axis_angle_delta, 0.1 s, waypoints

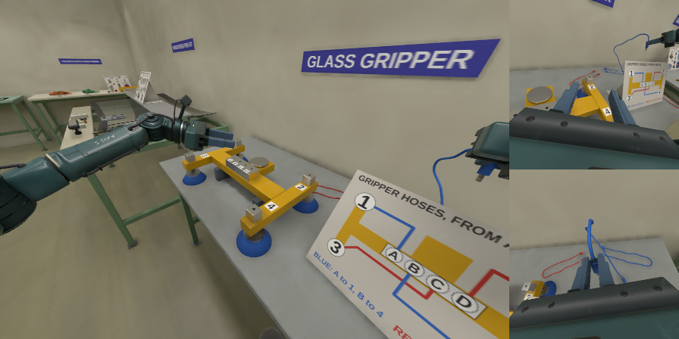R 428 -409 355, 69 -48 -54, -57 -82 0, 15. L 597 122 312, 25 -94 -25, -97 -26 0, 56. Base. Camera 119 7 505, 85 7 -52, 8 -100 0

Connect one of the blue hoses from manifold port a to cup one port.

right position: 0.0 0.0 0.6; rotation: -0.73 -0.68 -0.06 0.1; gripper: 0.1
left position: -0.1 -0.1 0.1; rotation: 0.87 0.08 -0.48 0.3; gripper: 5.5
base: 0.0 0.0 0.0
